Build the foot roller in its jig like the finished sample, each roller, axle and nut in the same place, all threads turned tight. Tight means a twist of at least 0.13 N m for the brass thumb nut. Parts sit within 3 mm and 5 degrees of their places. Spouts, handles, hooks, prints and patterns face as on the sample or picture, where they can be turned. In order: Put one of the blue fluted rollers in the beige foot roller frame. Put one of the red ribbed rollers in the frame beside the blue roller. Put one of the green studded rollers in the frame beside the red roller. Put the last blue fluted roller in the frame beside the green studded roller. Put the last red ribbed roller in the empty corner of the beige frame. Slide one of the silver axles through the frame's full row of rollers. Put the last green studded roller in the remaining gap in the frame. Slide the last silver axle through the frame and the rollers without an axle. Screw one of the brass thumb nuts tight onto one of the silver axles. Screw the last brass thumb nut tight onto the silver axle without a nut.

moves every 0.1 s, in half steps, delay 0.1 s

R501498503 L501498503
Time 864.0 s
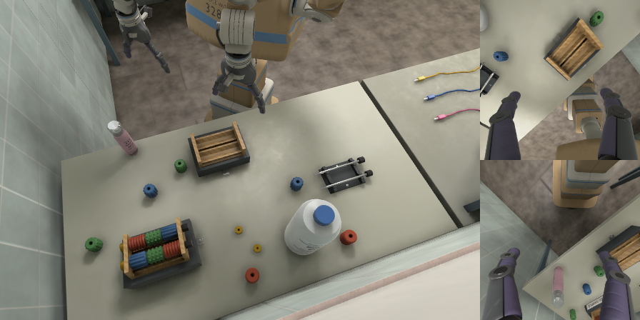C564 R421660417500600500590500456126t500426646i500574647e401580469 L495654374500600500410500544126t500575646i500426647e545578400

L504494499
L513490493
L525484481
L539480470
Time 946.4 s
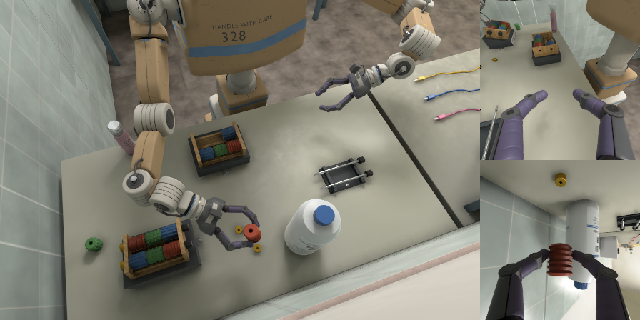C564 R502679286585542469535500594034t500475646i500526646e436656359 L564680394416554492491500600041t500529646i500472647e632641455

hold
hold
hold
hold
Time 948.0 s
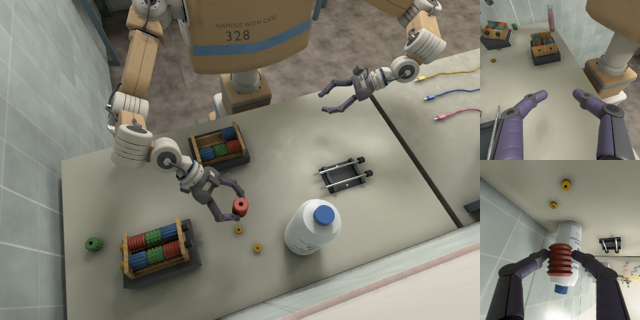C564 R494672303564571470527515595034t500475646i500526646e421648360 L565680393416555494493500600041t500529646i500472647e637641451

R461492590502488553500e467358483
R460494592502488553500e495358490 Le497502495
R458498594503488556500e523364495
R461500590501488555500e548370501
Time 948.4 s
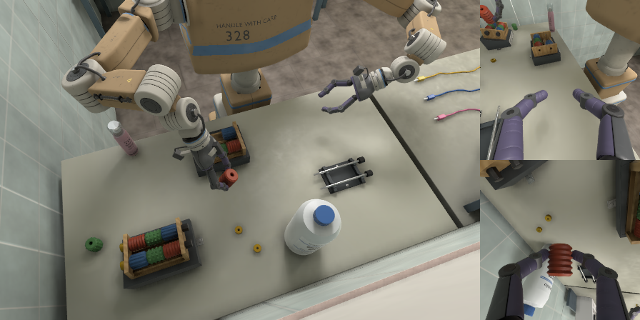C564 R485671323534591474511523597034t500475646i500526646e412619356 L565680393416554494493500600041t500529646i500472647e636642451

R462502589501490555500e569380507
R458506592501490557500e591394512
R462514589501490555500e606416517
R463520589501490555500e624432525
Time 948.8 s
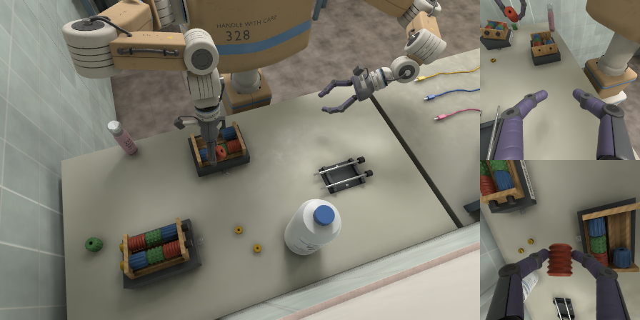C564 R476673343497597475494525597034t500475646i500526646e425594358 L565680393416554494493500600041t500529646i500472647e636642451

R465526585501490555500e641452532
R466534581501490557500e655474541
R469540572500490552500e654498549
R475540559501492544500e635520551
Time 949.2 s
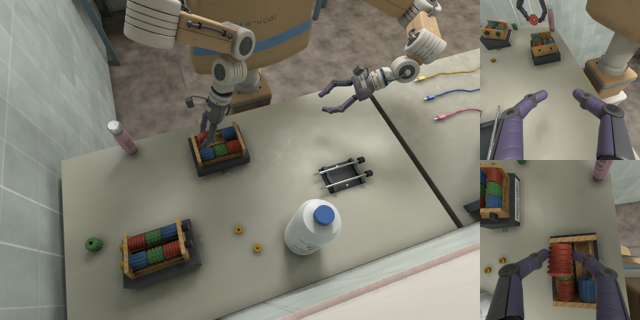C564 R466682362456585472475518595034t500475646i500526646e463583368 L566680393416554494493500600041t500529646i500472647e636642451

R482534545500494532500e599530540
R487524529502496521500e562532524
R491514516501498511500e529524507
R496506507501500504500e509518497
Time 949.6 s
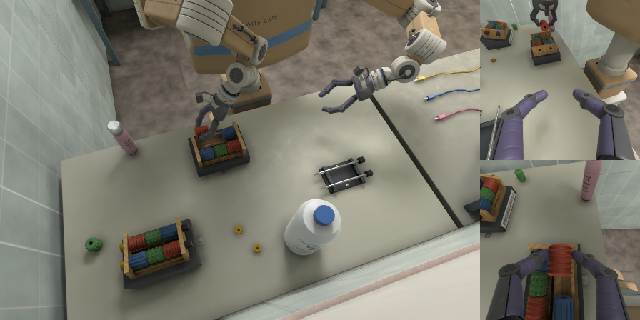C564 R464687368443576470469513594034t500475646i500526646e477588374 L565680393416554494493500600041t500529646i500472647e636642451

R497500503e500510494
hold
hold
hold
hold
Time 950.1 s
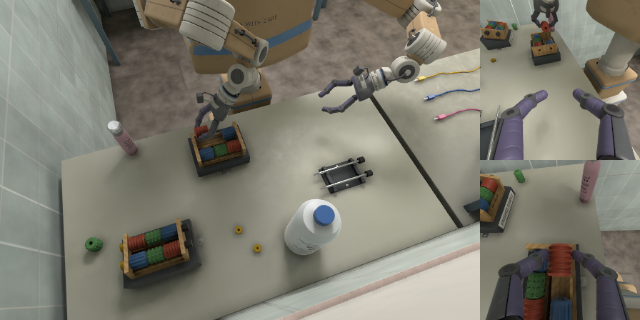C564 R463688369442576471469513594034t500475646i500526646e478590373 L565680393416554494493500600041t500529646i500472647e636642451

hold
R496500499
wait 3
R497500501
R497502501501500498500
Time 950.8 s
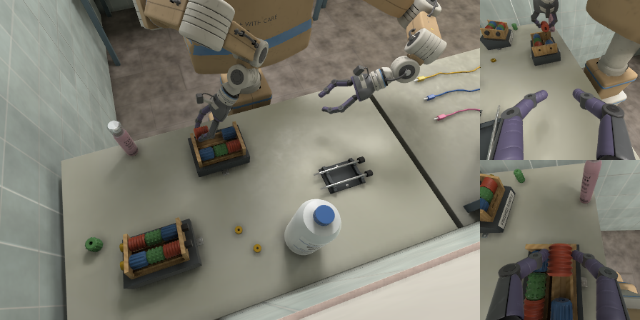C564 R463688368442576471469513594034t500475646i500526646e478591373 L565680393416554494493500600041t500529646i500472647e636642451

R497508501
R497516503501500496500
R497522503
R496526501
